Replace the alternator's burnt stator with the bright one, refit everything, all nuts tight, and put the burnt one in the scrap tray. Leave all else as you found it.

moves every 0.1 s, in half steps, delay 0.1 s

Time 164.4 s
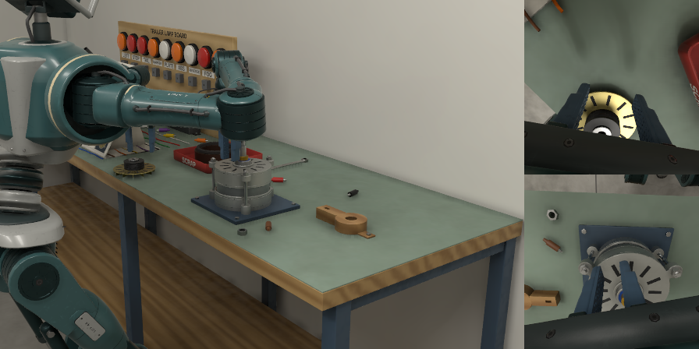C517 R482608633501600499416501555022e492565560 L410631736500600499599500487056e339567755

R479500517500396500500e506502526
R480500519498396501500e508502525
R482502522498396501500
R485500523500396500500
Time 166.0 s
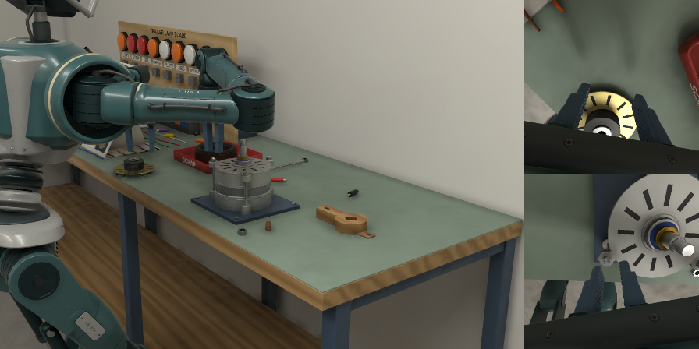C517 R472609654501600499584499445022e497567584 L410631736500600499599499487056e339567755

R499528503500460500500
R500526500500486500478
R500516500
hold
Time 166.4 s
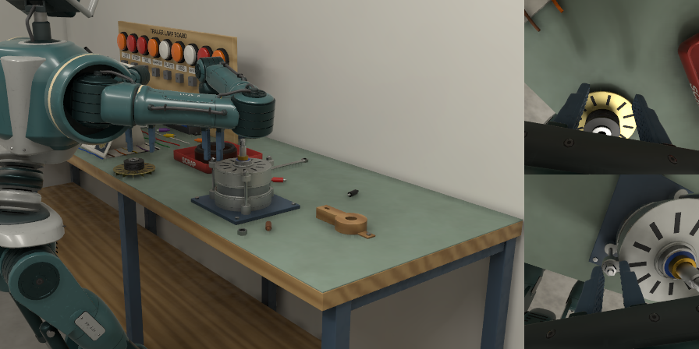C517 R472615654501600499595499469017e496570586 L410631736500600499599500487056e339567755

R502500499500502500500
hold
hold
R503500501500546500500
R503500501500594500500
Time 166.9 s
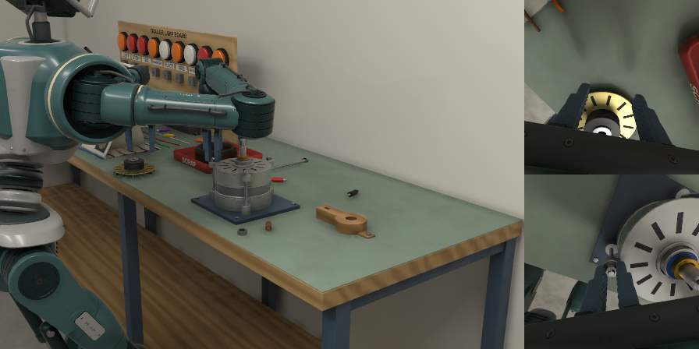C517 R472615654501600499595499469014e496571585 L410631736500600499599499487056e339567755

R503500501500610500500
R503500501501612497500
R503500501501612497500e500498500
R503500501500612500500
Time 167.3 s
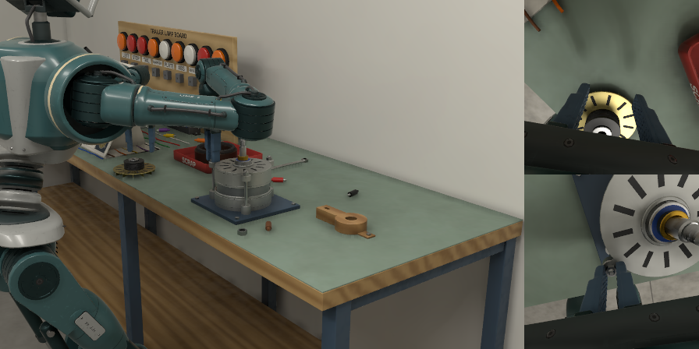C517 R471615654501600499548499412014e496572586 L410631736500600499599499487056e339567755

R502500499500612500500
R504500498501612497500
R504500498499612498500e501496502
R504500498500612500500
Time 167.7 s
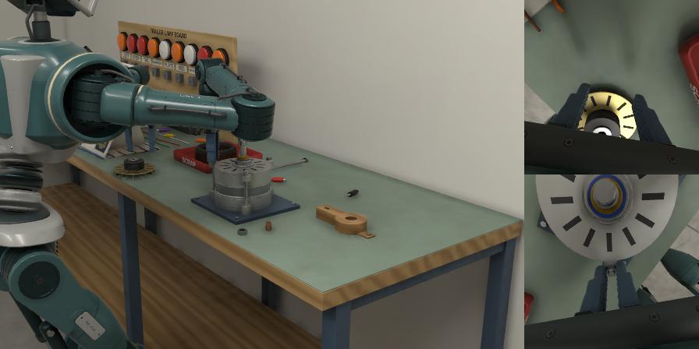C517 R471615655501600499468499405014e496572586 L410631736500600499599500487056e339567755

R502500499500612500500
R502500499499612498500
R502500499499614498500
R502500499499612498500
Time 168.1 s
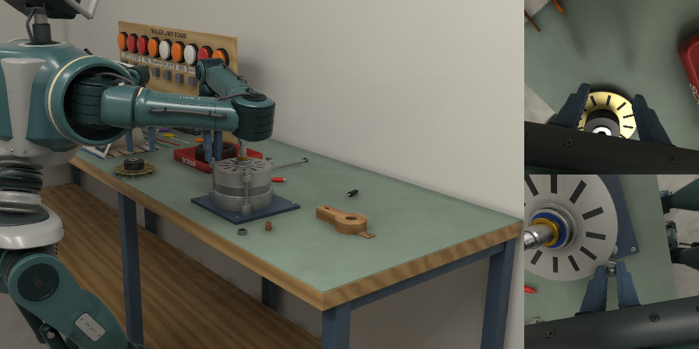C517 R472615655500600499413500451014e496572586 L410631736500600499599499487056e339568755

R502500499501610497500e500494500
R502500499501610497500
R502500499500610500500
R502500499500610500500
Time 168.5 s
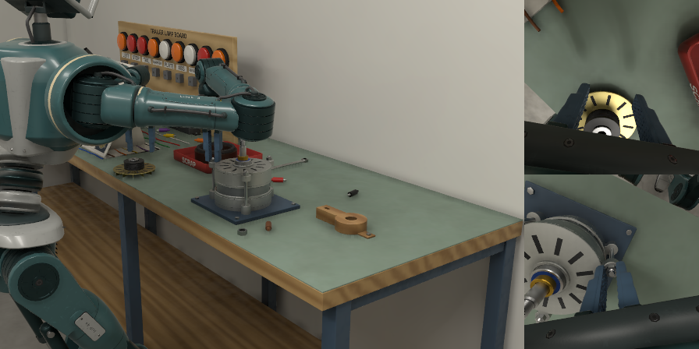C517 R472615655501600499409501541014e496572586 L410631736500600499599499487056e339567755

R502500499500610500500
R502500499500610500500
R502500499502610499500
R502500499501604497500
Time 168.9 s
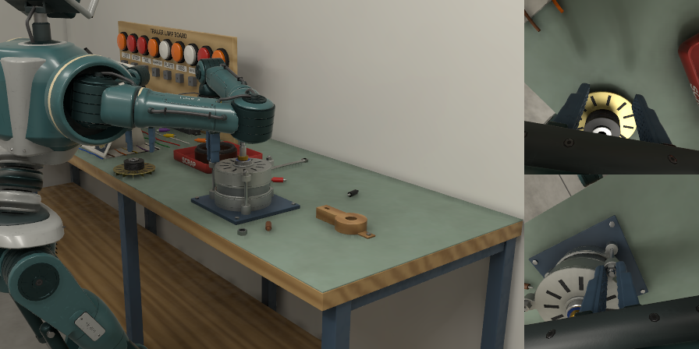C517 R472615655500600499469501595014e496573586 L410631736500600499599500487056e339568755

R502500499500566500500
R500500500500524500500
hold
hold
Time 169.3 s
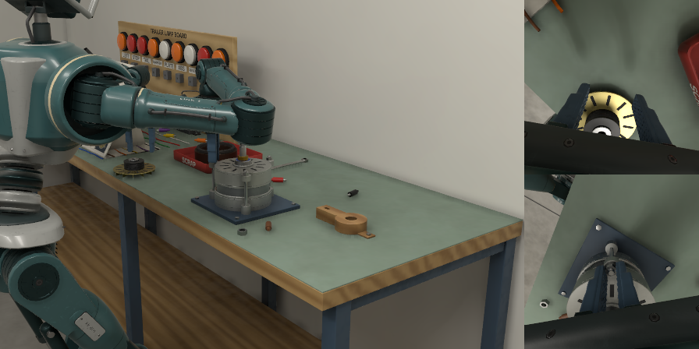C517 R472615654501600499518501598014e496574586 L410631736500600499599500487056e339568755

R500500500500546500500e500496500
R500500500500586500500
R500500500500564500500
hold
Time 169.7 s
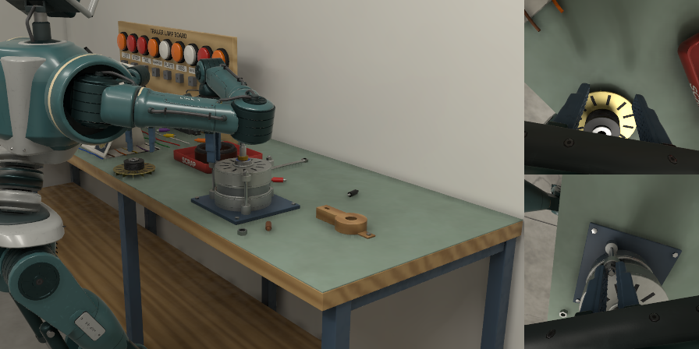C517 R472615654501600499541500591013e496574586 L410631736500600499599500487056e339567755

hold
hold
R500500500500502500510
hold
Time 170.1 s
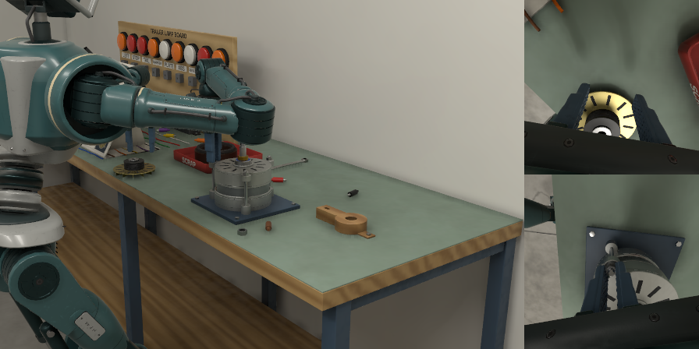C517 R472615654501600499556500583012e496574586 L410631736500600499599500487056e339567755

hold
hold
R498490501
R498468501500498500500e503474505
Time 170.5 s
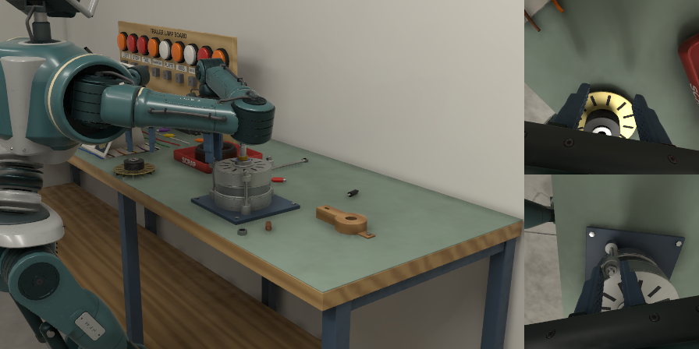C517 R472615654501600499557501582022e496574586 L410631736500600499599500487056e339567755

R488460508500482500534e503466514
R472470521500460500500e502462530
R449484537500446500500e499464552
R430494551498442501500e493478580
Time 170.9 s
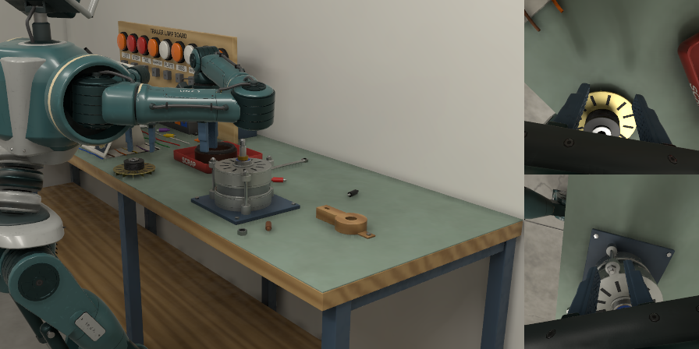C517 R468608658501600499539500592036e497567590 L410631736500600499599500487056e339567755

R418498559498440501500
R414504561500440500500
R413502562501440502500
R413500562501442502500
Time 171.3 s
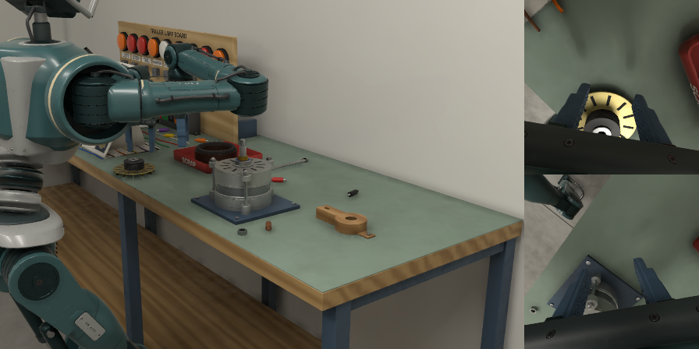C517 R450608671502600499494501600056e493564609 L410631736500600499599500487056e339567755

R413500562501442502500
R415500563500440500500
R415500563500440500500
R414500561501442502500
